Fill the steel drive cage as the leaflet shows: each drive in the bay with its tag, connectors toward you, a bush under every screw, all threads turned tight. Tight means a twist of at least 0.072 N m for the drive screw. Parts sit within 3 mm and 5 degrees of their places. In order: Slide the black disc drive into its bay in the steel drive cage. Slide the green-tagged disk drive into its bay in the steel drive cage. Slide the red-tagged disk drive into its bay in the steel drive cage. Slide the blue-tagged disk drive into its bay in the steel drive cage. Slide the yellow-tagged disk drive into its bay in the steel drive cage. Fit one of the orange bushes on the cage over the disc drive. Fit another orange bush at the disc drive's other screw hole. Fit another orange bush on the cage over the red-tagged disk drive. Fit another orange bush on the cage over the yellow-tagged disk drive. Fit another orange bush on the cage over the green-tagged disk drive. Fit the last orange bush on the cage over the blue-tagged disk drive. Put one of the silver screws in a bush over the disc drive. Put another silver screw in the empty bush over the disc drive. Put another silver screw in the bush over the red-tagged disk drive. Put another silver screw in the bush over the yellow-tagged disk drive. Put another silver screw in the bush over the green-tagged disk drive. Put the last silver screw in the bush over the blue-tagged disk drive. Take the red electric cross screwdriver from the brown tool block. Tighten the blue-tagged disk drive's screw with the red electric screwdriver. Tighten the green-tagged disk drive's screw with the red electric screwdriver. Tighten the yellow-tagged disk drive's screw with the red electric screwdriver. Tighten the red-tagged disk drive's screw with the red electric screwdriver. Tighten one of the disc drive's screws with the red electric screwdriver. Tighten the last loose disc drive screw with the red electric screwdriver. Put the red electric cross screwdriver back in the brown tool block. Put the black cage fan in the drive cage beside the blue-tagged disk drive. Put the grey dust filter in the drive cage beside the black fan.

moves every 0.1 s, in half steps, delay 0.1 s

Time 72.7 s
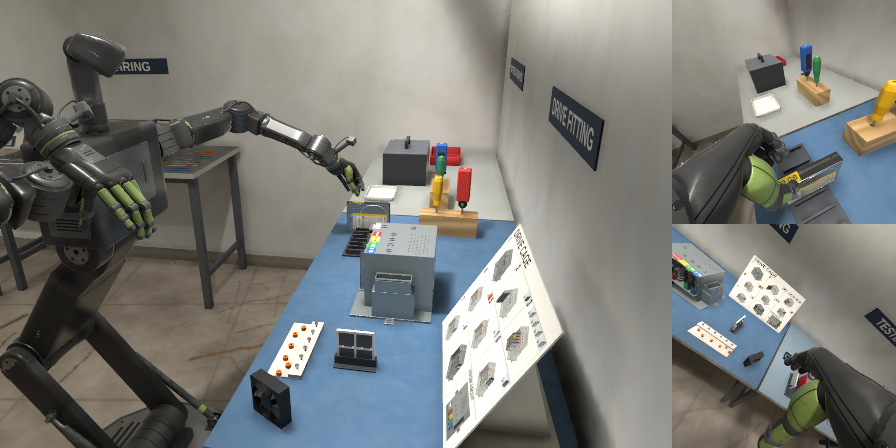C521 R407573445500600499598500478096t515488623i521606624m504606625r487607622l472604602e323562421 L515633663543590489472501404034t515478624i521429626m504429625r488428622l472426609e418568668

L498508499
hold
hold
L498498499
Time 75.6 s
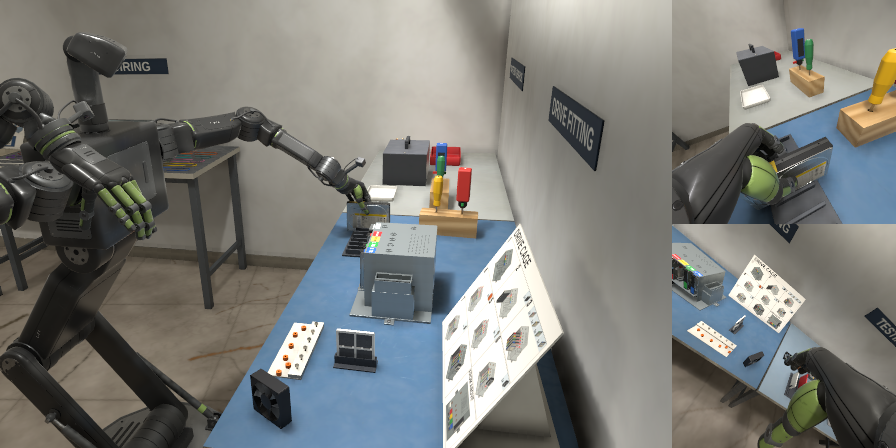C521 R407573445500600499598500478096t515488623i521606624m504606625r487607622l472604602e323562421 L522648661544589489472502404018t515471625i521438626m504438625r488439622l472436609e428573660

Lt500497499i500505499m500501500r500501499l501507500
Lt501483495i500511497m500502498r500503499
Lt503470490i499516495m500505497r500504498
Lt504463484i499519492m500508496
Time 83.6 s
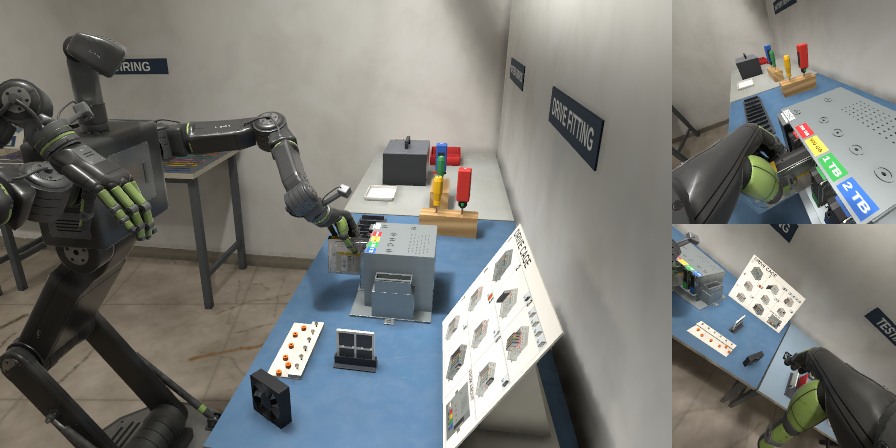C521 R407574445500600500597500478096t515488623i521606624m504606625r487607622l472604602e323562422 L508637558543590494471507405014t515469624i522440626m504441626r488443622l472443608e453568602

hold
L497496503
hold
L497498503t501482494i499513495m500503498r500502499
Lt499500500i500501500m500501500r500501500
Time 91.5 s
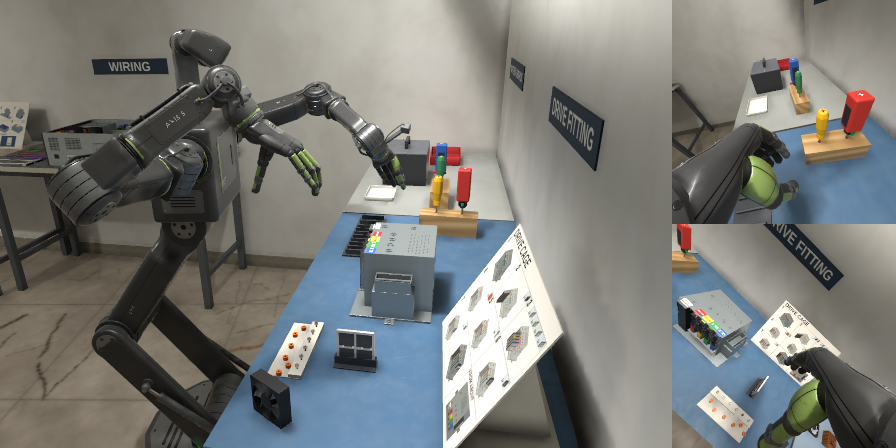C521 R471574492500600500600500495096t515488623i521606624m504606625r487607622l472604602e393562454 L548618635544590499495501400033t515477624i521430625m504429625r487429622l473427609e484556670

E373526
E362528
E367527
E385524
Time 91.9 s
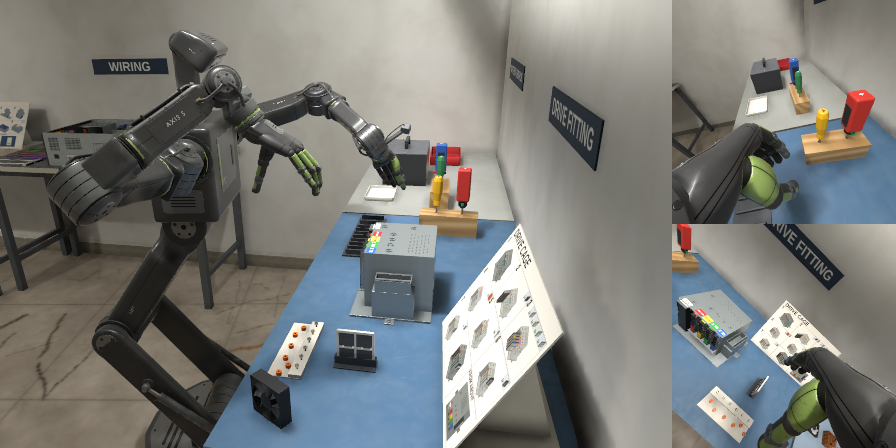C521 R471574492500600500600500495096t515488623i521606624m504606625r487607622l472604602e393562455 L548618635544590499495501400033t515477624i521430625m504429625r487429622l473427609e484556670

E416517
E451510
hold
hold
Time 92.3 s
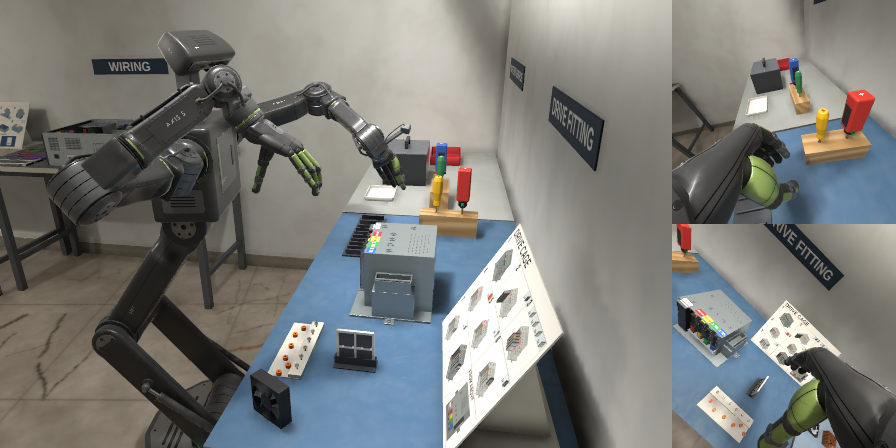C521 R471574492500600500600500495096t515488623i521606624m504606625r487607622l472604602e393562455 L548618635544590499495501400033t515477624i521430625m504429625r487429622l473427609e484556670

hold
hold
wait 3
Ri499500500m500490500r500497501
Ri497500500m500466493r500476499l501488505
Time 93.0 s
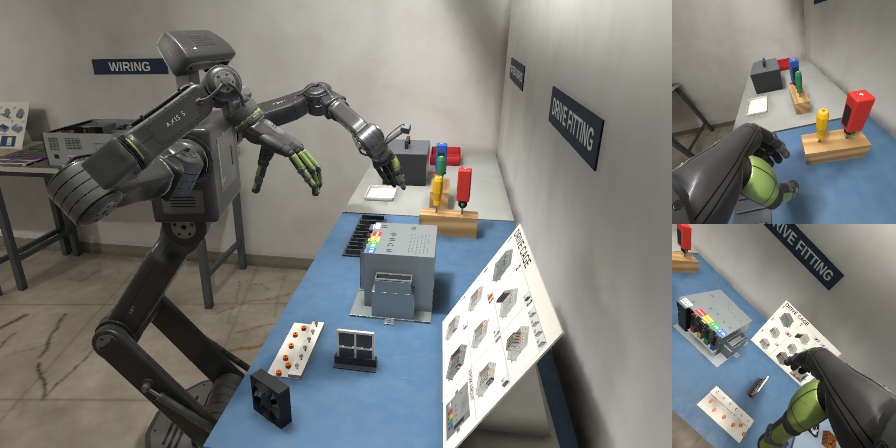C521 R471574492500600500600500495096t515488623i521606624m504604625r487606622l472604602e393562455 L548618635544590499495501400033t515477624i521430625m504429625r487429622l473427609e484556670

Ri495500500m501445471r501442481l505457504
Ri495500500m502451457r502440455l507437480
Rm502473462r502462451l505450456
Rm501492480r501489468l503478458
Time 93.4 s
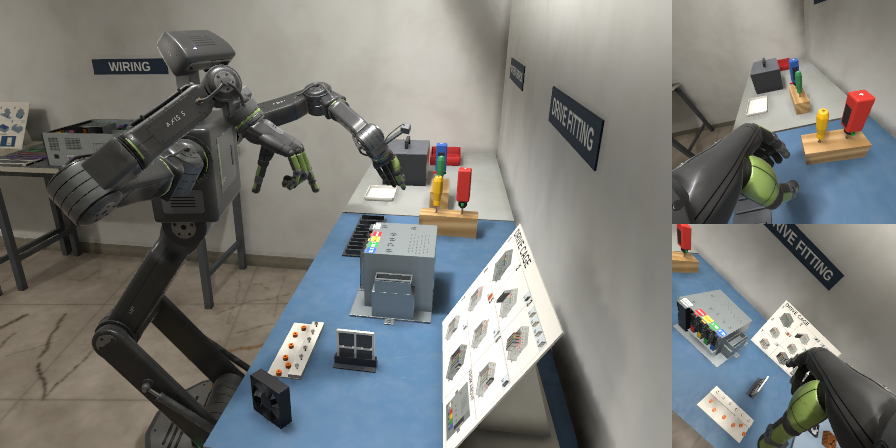C521 R471574492500600500600500495072t515488623i515605624m506545585r489540582l478540585e393562455 L548618635544590499495501400033t515477624i521430625m504429625r487429622l473427609e484556670

Rm501497492
Rm500500495r501500497l500502493
Rm500500496r501500498l500501496
Rr501500498
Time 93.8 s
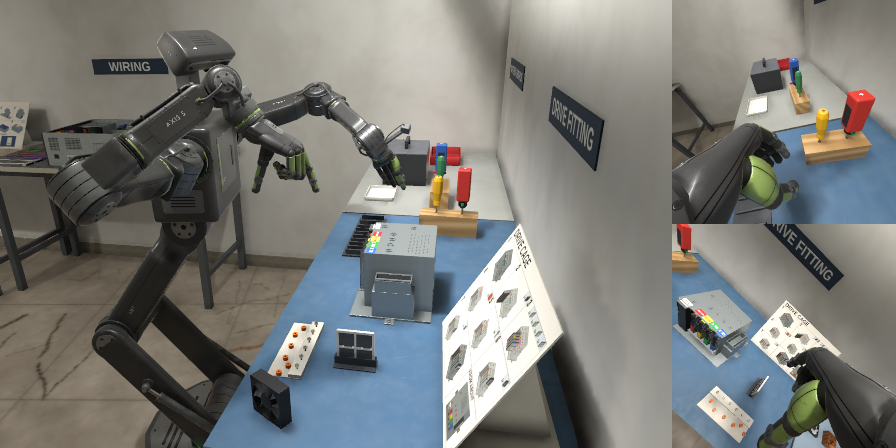C521 R471574492500600500600500495071t515488623i515605624m506543576r490539570l478539562e393562455 L548618635544590499495501400033t515477624i521430625m504429625r487429622l473427609e484556670

Rm500500499r500501496
hold
hold
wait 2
R494514501500494500500t500508502i500486502 L486498494496502500500t500495500i500504500m500504500r500506500l500505500
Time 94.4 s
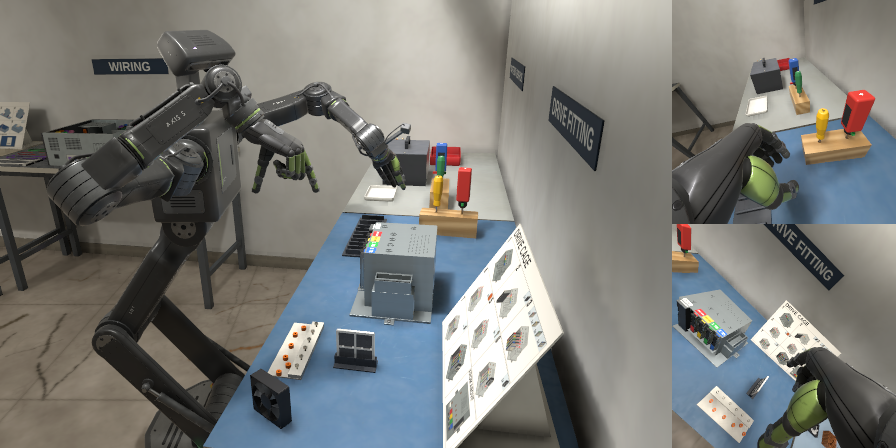C521 R471574492500600500600500495071t515488623i515605624m506543575r490540566l479539560e393562455 L548618635544590499495501400033t515477624i521430625m504429625r487429622l473427609e484556670

R488532499500488500500t500512501i500483498 L472498486488506499500
R482552496499482498500t500511501i500485496 L456498478479512500500t500495500m500504500r500506500l500505500
R475568495499476498500t500510498i500487485 L442498472473514501500t500495500i500504500m500504500r500506500l500505500
R472582494499472498500t500510493i501488485 L434498465470516500500t500496500m500504500r500506500l500505500
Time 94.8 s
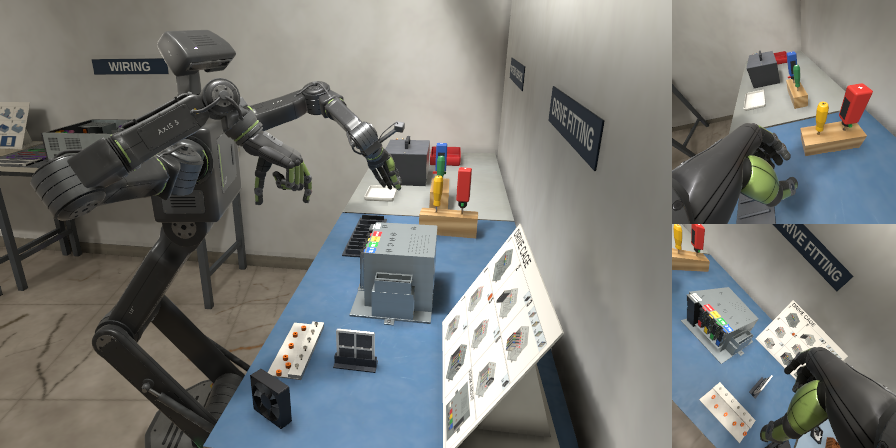C521 R469583491499600500600501506050t515500624i515587621m506543575r490540566l479539560e378560459 L541618631544589486489490401024t515472624i521433625m504433625r487436622l472433609e481556677

R474592494499470498500t500512486i501490489 L431500460468518499500t500496500i500504500m500504500r500506499l500505500
R473598492499468498500t500511485i501490496 L430502458466518500500t500496500i500504500m500504500r500506499l500505500
R473598492498466501500t501511488i501490499 L433504459467518502500t500495500i500504500m500504500r500506500l500505500
R476596490498468501500t501511494i501495499e481516508 L441508457469518501500t500495500i500504500m500504500l500505500
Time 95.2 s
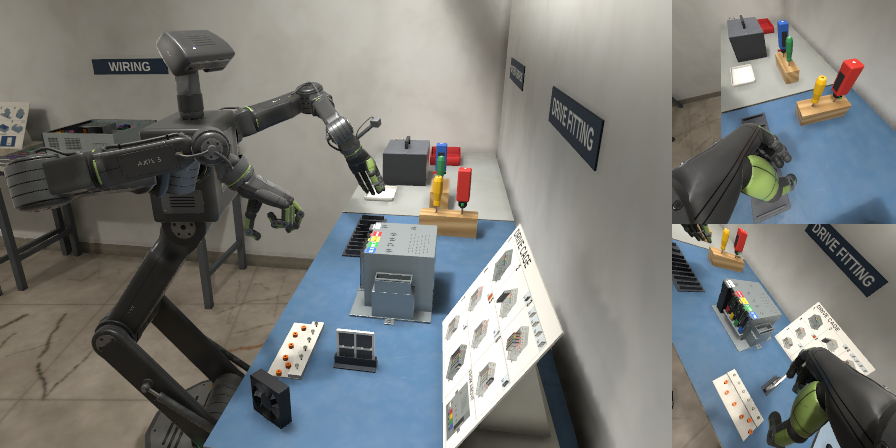C521 R463604489501600500596500529028t516515610i517572608m506543575r490540566l479539560e367561464 L526618620541582460477467409014t515467624i521438625m504439625r487443621l472439609e475558687

R483600489500468500500t501510498i501495500e497522499 L449512455469518501500t500495500i500504500m500505500r500505500l500505500
R491602487499466498500i500498499l500500499 L459518452466518500500t500495500i500504500m500505500l500505500
R500600487497466499500t500506498i501490496m500500498r500500498l500500498 L469522451466520500500t500495500i500504500m500505500l500504500
R506600486498466501500t500501500i500498500m500501500r499500500l501500500 L475528450466520500500t500495500i500504500m500505500
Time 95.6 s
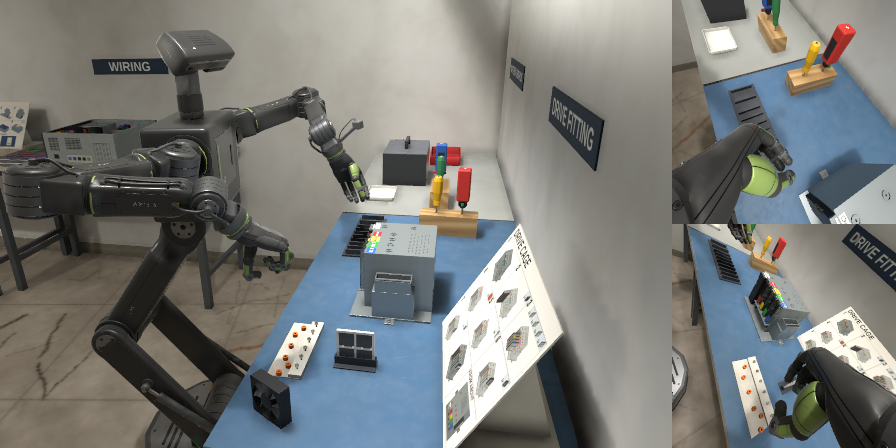C521 R461623487501600500587499549014t517525607i518566608m506543574r490540566l478539560e367564463 L516620610535571439467449421004t515462625i521443625m504444625r487448622l472445609e473563691

R509598484498466501500t501501500m500500501r500500501 L482530449467518502500i500504500m500505500e496534509
R514596484497466499500t501502501m500500501r500500501l500500501 L481532447469518501500i500505500m500503500
R514594484497466499500t501506498i501493498m500500499r500500499l500500499 L481532447468518499500t501492497i500504498m500502499
R512588484498470501500t501515493i503485492m500500497r500500497l500500497 L481532447466518500500t502479492i500510496m501504498
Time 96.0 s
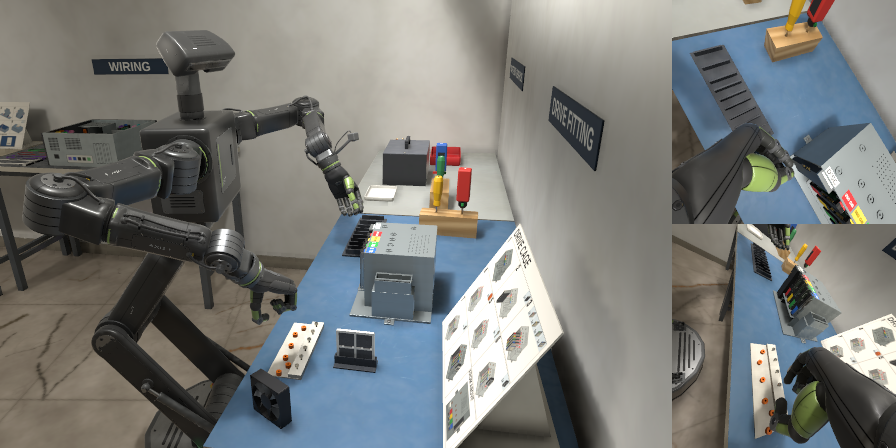C521 R463645483501600500572499570010t517528606i518564607m506543574r490540566l479539560e379569458 L511626598525553419457431441000t515458625i521446626m504449625r487449621l472447609e472571693

R509574486498474501500t500500501i500501500m500500501r500500501l501500500 L483530448466518500500t503476490i499511495m501505497
R507554492499480498500t500496502i499507503m500500501r500500501l500500501 L483530448468518499500t501487495i499507497m500503498
R504536495499486498500 L481532447468518499500t500499499i499503499m500501500
R501516497 L480532445466518500500i500503499e501556486
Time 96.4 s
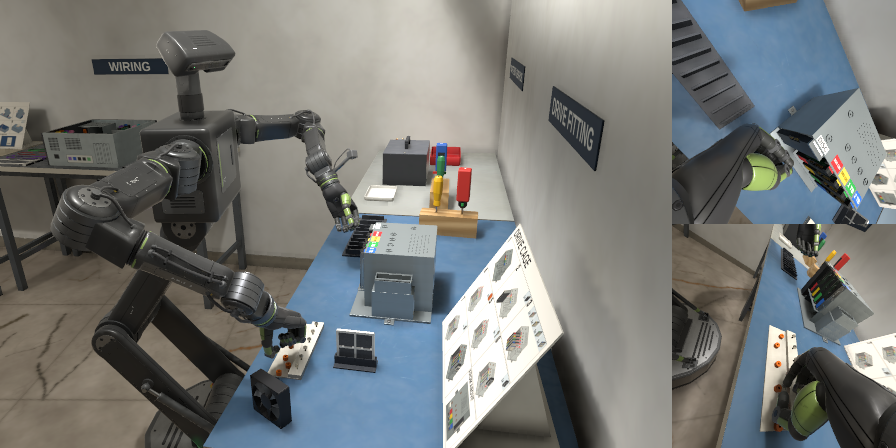C521 R466663480501600500556499583006t518532606i518562607m506543574r490540566l479539559e394574453 L506633583511528405450418470000t515454624i521446626m504449625r487449621l472447609e472586692

L483532446466518500500t500499499i500502499e501556481
L484530449470516498500
L485526454474514498500
L488520465481510499500
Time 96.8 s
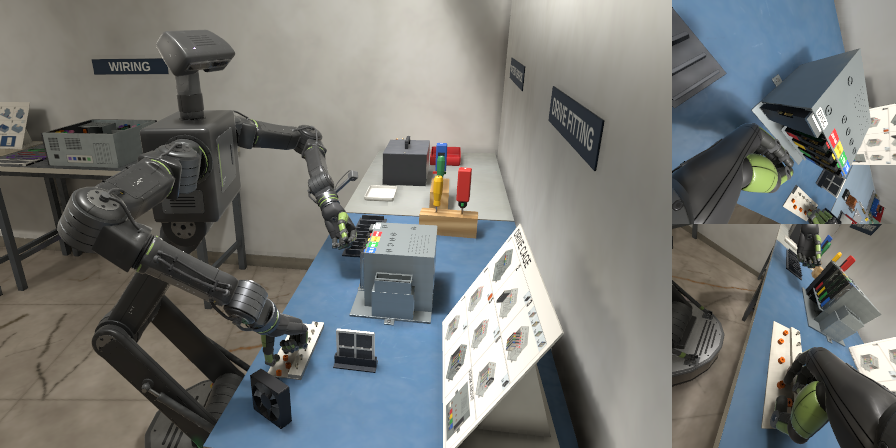C521 R466664479501600500555499584008t518530606i518564608m506543574r490540566l478539559e394574453 L502638572500507400448415494000t515456624i521446625m504450625r487449621l472447609e472595689

L493512479487508500500e495534487
L495506491t500497499e494522494
L497502499497500499500e497508499
Le500502500
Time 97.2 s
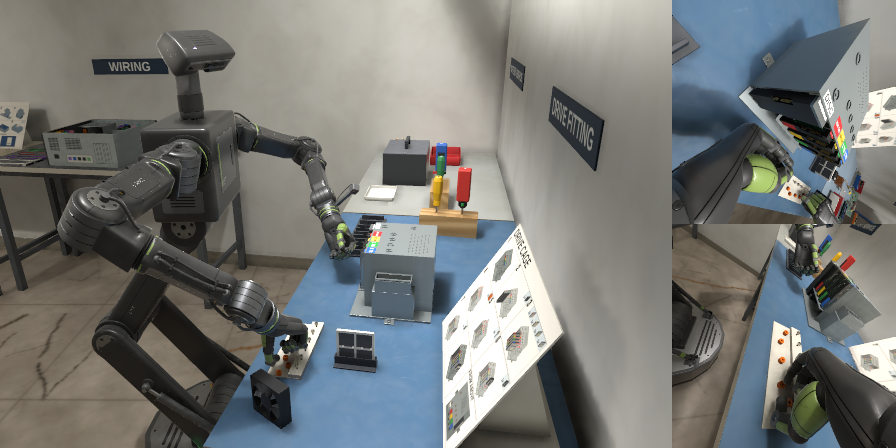C521 R466664480501600500555499584008t518530606i518564608m506543574r490540566l478539559e394574453 L500641566494496400448415506000t515456624i521446625m504450625r487449621l472447609e471603686

hold
Li500503500
hold
R499496503 Li500503499
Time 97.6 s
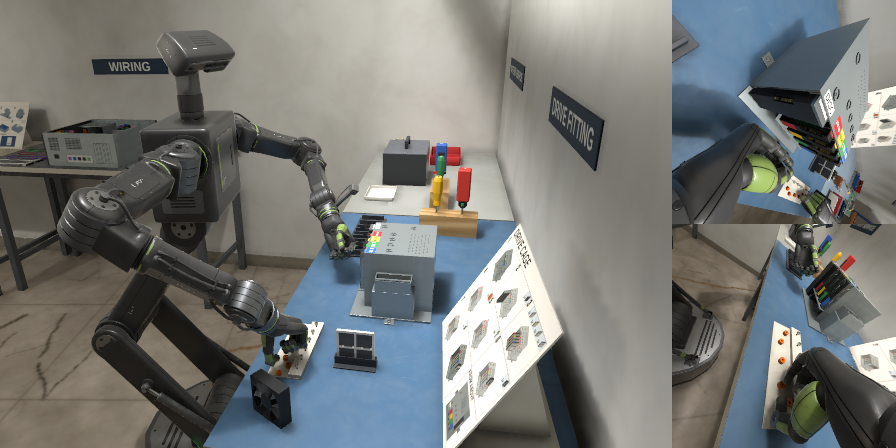C521 R466664480501600500555499584008t518530606i518564608m506543574r490540566l478539559e394574453 L500642566494496400448415507000t515456624i521446626m504450625r487449621l472447609e471603686

hold
R499496503
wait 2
R499498507500502500500
R503502514503506501500
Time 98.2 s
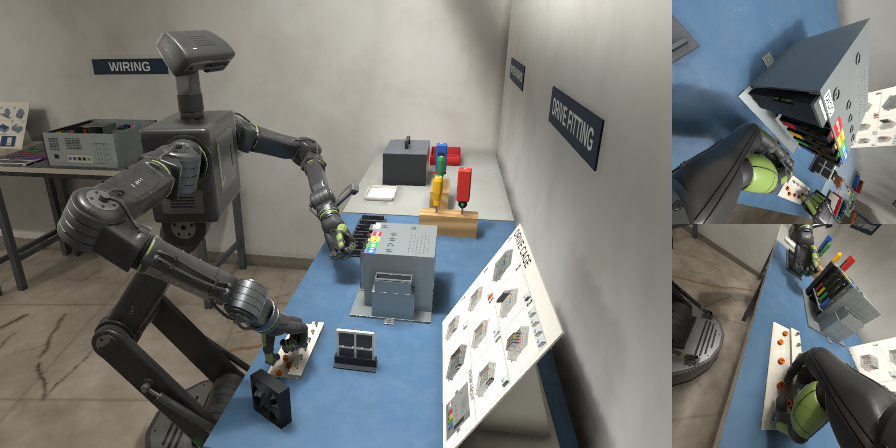C521 R466664480501600500555499584008t518530606i518564608m506543574r490540566l478539559e394574453 L500642566494496400448415507000t515456624i521446625m504450625r487449621l472447609e471603686

R504506516503510501500
R503508514501510502500
R501512511
R498514505500502500500
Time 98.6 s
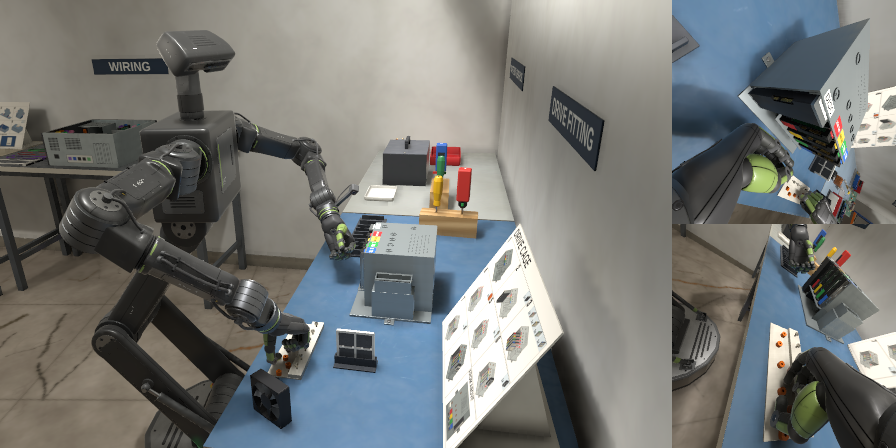C521 R467666483500600501560499580008t518530606i518564608m506543574r490540566l478539559e396574453 L500642566494496400448415507000t515456624i521446625m504450625r487449621l472447609e471603686

R498508501
hold
Lt500496499
Rt499505500i500495500
hold
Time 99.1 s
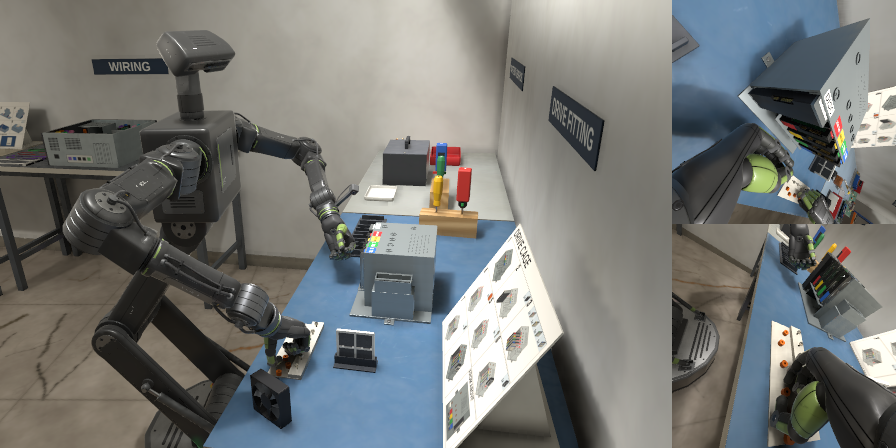C521 R467667483500600502560499580008t518530606i518564608m506543574r490540566l478539559e397574453 L500642566494496400448415507000t515456624i521446625m504450625r487449621l472447609e471603686

Rt500504500
Ri500495500
Rt500501500
Rt500499500i500499500
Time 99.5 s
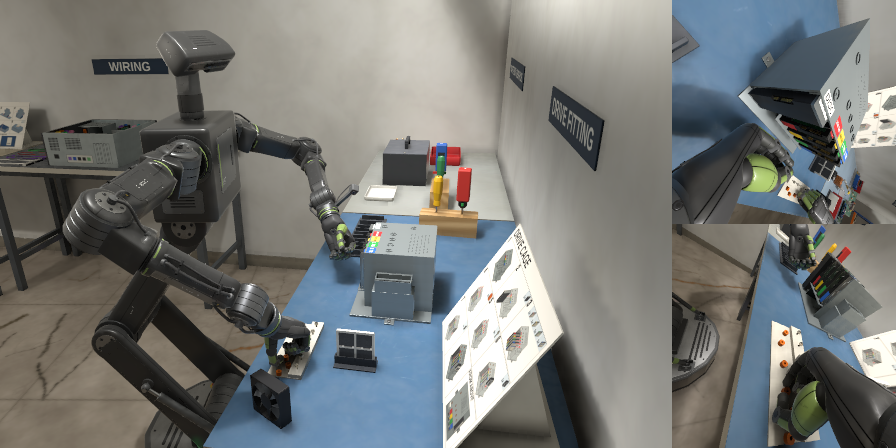C521 R467667483500600502560499580001t517535606i518559608m506543574r490540566l478539559e397574453 L500642566494496400448415507000t515456624i521446625m504450625r487449621l472447609e471603686

Rt500500499i500499499r500500499l501500499 Lt500497499
Rt501502498i501498498m500500497r500500497l501500497
hold
R499492503t500502499m500500497r500500497l501500497
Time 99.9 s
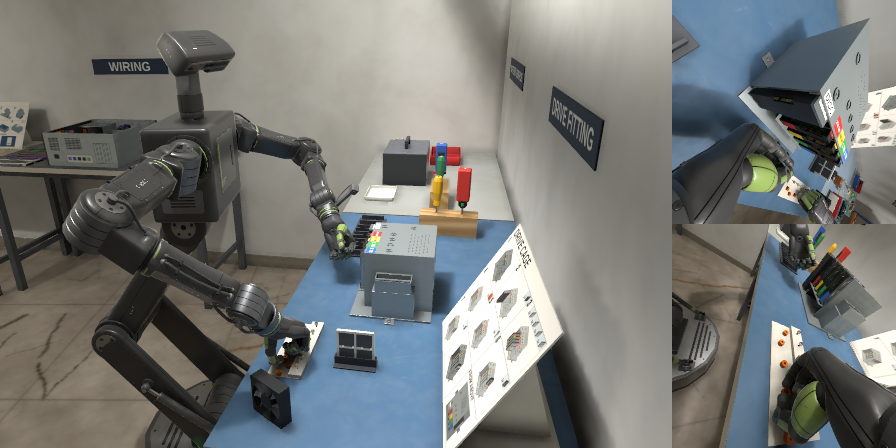C521 R467667483500600502560499580001t517534606i519557608m506543573r490540565l479539558e397574453 L500642566494496400448415507000t515456624i521446625m504450625r487449621l472447609e471603686

R499486503t500501500i500498500m500500497r500500497l500501498
R499484503m500500497r500501498
R499484503l500501499
Rt500502500i500497499r500501499
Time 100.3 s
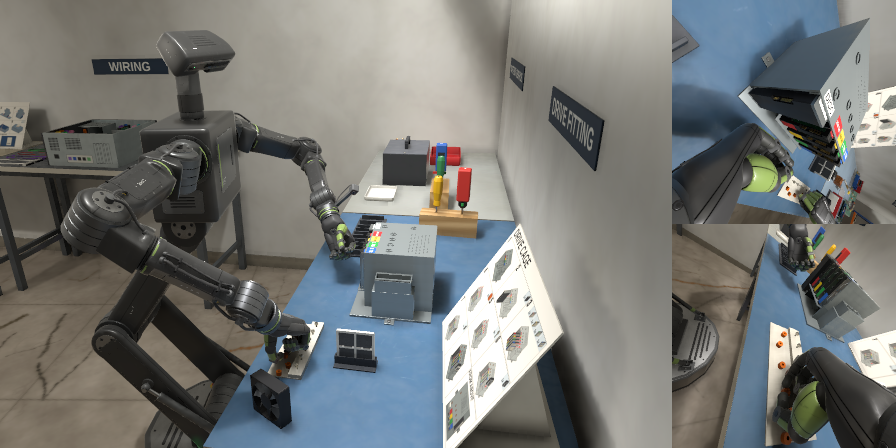C521 R467666483500600501560499580001t518535606i519557608m506544569r490540561l479540555e396574453 L500642566494496400448415507000t515456624i521446625m504450625r487449621l472447609e471603686

R498494501
hold
hold
R505484513
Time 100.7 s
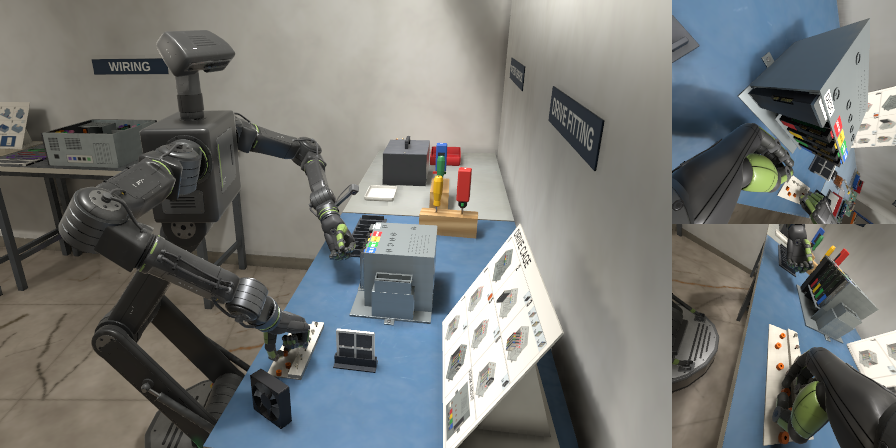C521 R467664483500600501560499580001t518534606i518557608m506543568r490541561l479540555e395574453 L500642566494496400448415507000t515456624i521446625m504450625r487449621l472447609e471603686

R510468527
R514452540500502500500
R518438551
R523426560502502499500
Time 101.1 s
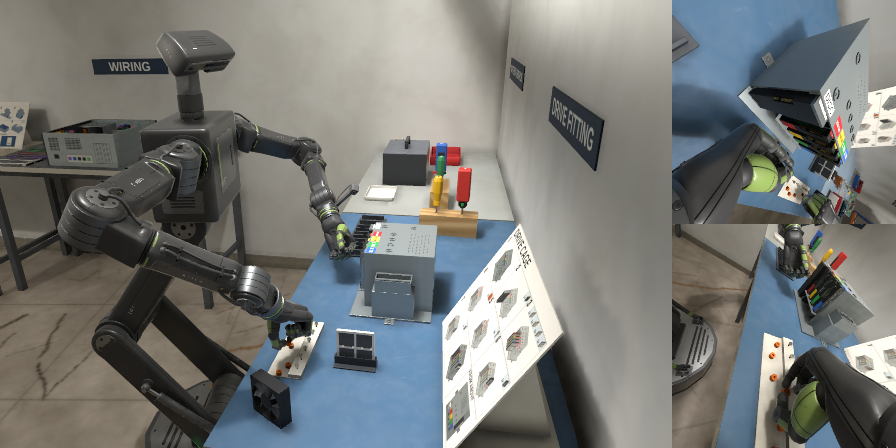C521 R469659488500600501561499580001t518534606i518557608m506543568r490541560l479540555e394573453 L500642566494496400448415507000t515456624i521446625m504450625r487449621l472447609e471603686

R526420566
R528416569502502499500
R527418567
R528420569500502500500
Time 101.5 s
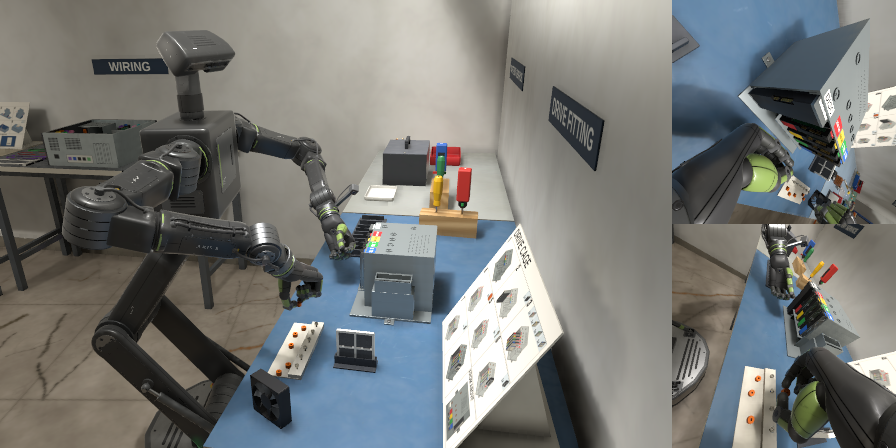C521 R475642501500600502561498579001t518534606i518557608m506543568r490541560l479540555e396573453 L500642566494496400448415507000t515456624i521446625m504450625r487449621l472447609e471603686

R533426571
R544438574502502499500
R557450576503504501500
R567468575e612502511
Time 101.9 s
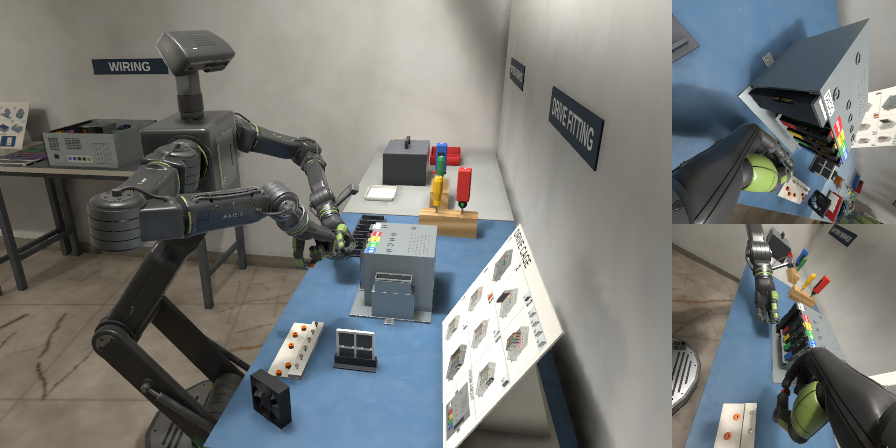C521 R482627516501600501562499578001t518534606i518557608m506543568r490541560l479540555e408574452 L500642566494496400448415507000t515456624i521446625m504450625r487449621l472447609e471603686

R574484571500502500500e615496520
R579492571499502498500
R579496571
R578494570501502497500t500503499
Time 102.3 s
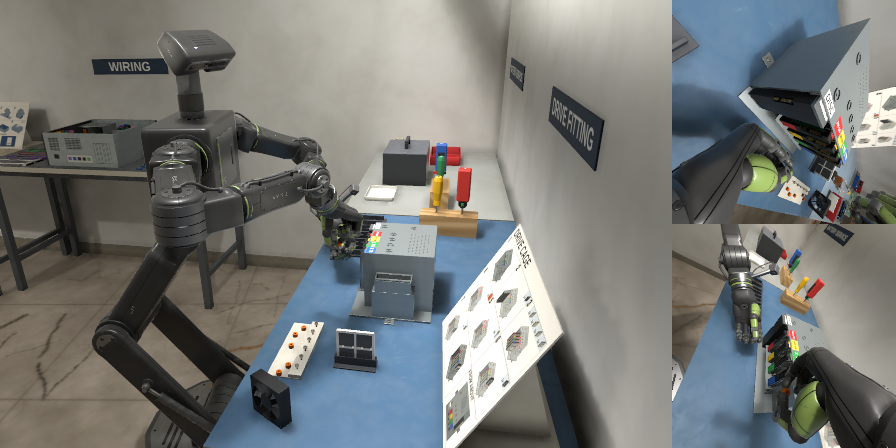C521 R499622531500600501564499577001t518534606i518557608m506543568r490541560l479540555e433575457 L500642566494496400448415507000t515456624i521446625m504450625r487449621l472447609e471603686

R580496569i501496498
R579498567500504500500t501504499m500501499r500501499l500500499
R580498569t501504498m500501498r500501498e584496564
R579496567499502498500m500501498l500501498e578492570
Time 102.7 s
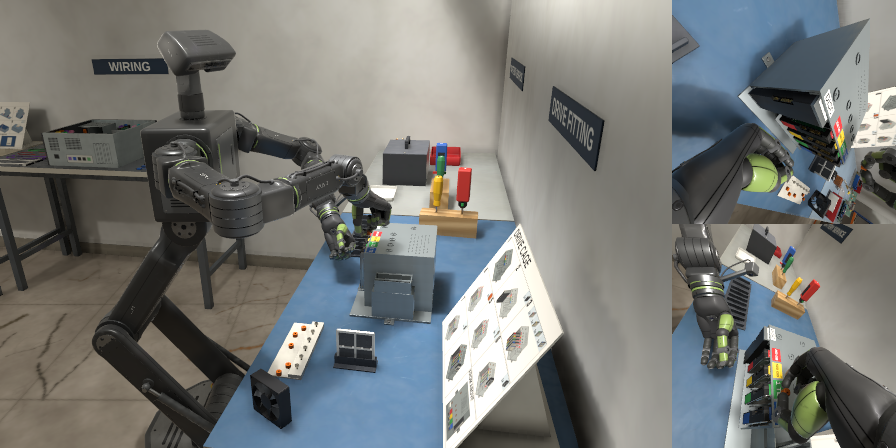C521 R517622546500600502565499576001t517535606i519556608m506544568r490541560l479540555e454576468 L500642566494496400448415507000t515456624i521446625m504450625r487449621l472447609e471603686

R579496567m500500498r499501498
R579498567501502497500i501495497
R578498565501504497500
R569500556
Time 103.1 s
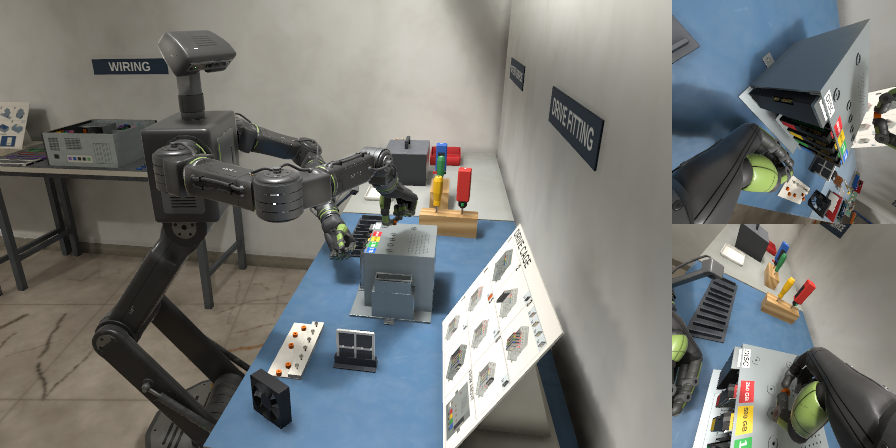C521 R535621561500600502566499575001t518535606i519556608m506544565r490542558l478541553e471575485 L500642567494496400448415507000t515456624i521446625m504450625r487449621l472447609e471603686

R558500549
R537510532
R519518515
R506514503
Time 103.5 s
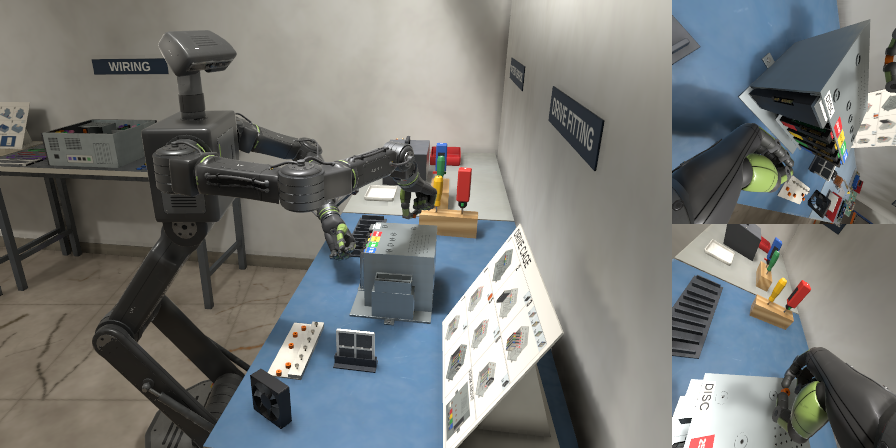C521 R548622572500600502567499574001t518535606i519556608m506544565r489543558l478541553e479576499 L500642567494496400448415507000t515456624i521446625m504450625r487449621l472447609e471603686

hold
hold
hold
hold
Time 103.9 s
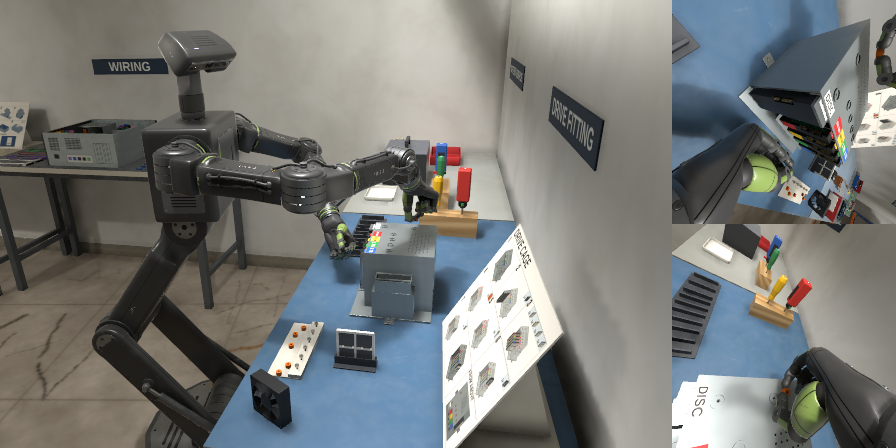C521 R549624572500600502567498574001t518535606i519556608m506544565r489543558l478541553e480577501 L500642567494496400448415507000t515456624i521446625m504450625r487449621l472447609e471603686

hold
R496498497
hold
hold
R497498499
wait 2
R495514498
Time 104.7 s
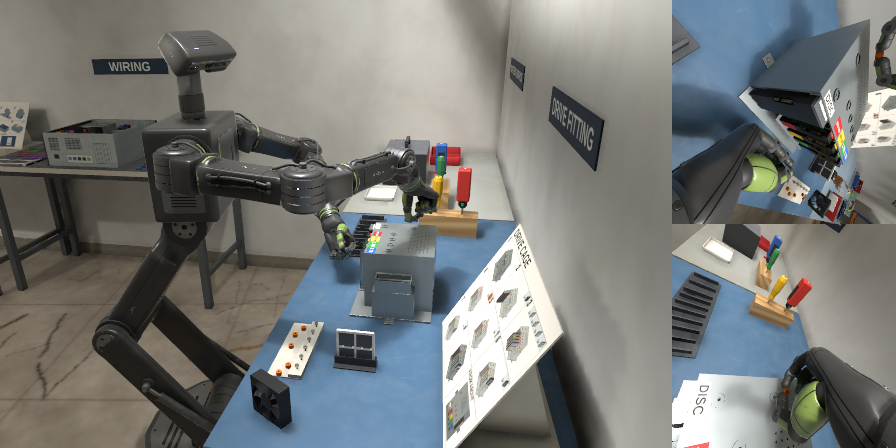C521 R549624572500600502567498574001t518535606i519556608m506544565r489543558l478541553e479577500 L500642567494496400448415507000t515456624i521446625m504450625r487449621l472447609e471603686

R492526498
R495522498e500504500
R497508499e502500504
R498502501
